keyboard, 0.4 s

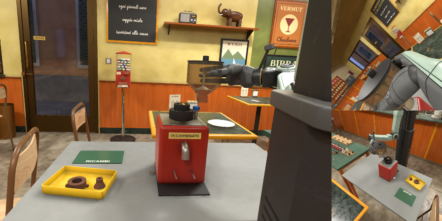R 157 26 836, -99 9 -7, -7 0 100, 115, tips 19 -16 146, 26 130 146, 5 129 148, -16 129 144. Camera 418, 1 21 98, 100 -5 0

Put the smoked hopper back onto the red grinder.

> a59 r29 s30 q4 x3
